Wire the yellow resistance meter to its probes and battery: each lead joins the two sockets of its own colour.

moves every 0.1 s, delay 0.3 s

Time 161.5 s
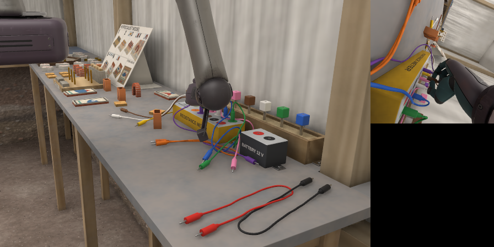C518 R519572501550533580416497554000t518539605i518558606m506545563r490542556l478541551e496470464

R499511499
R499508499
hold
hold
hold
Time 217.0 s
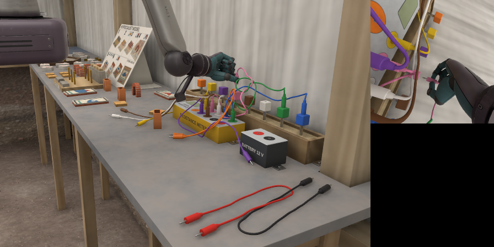C518 R543559520595530506497491600000t517536605i519555607m506545562r490542556l478542551e465461502

R499508498500500499500
hold
hold
hold
hold
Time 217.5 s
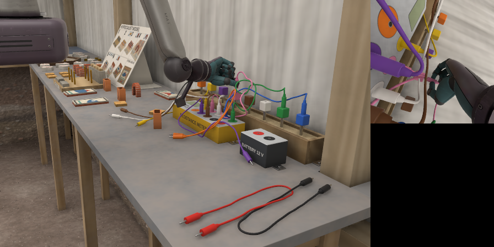C518 R543562521596528505497491600000t517536605i519556607m506545562r490542556l478542551e466465503

R500500498
R500503498
R500507497
R500511496t505521486r500501500
R499513495
R499515495
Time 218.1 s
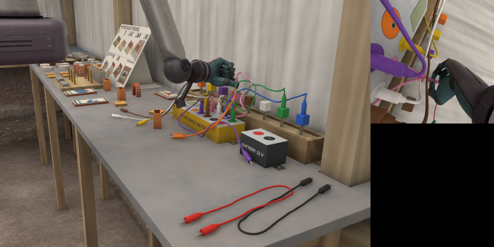C518 R543562521596528505497491600000t517536605i519556607m506545562r490542556l478542551e466466503

R499514495
R499514494t504520487
hold
R499510495
R500503498
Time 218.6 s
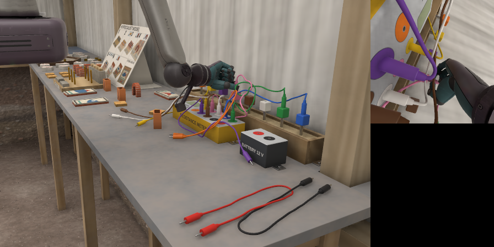C518 R543565520596527506497490599000t515537604i519556607m506545562r490543556l478542551e467469503

R500500499
R500500499
hold
hold
R499501498t504516491i503484490
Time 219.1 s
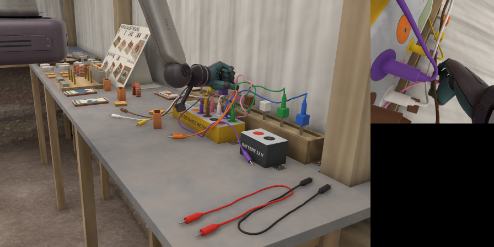C518 R543565520596528505497491600000t515537604i519556607m506545562r490543556l478542551e467468503

R497500498t501506497i501494497
R489495498499500501500t500499500i500501500
R480487498498500504500t500497500i500502500
R472470497495499512500t500495500i500504499
R468456494493499520500t501493502i499507500m500499505r500498503l500499504
R469452484492498528500t502496501m500498507r500499503l500499503
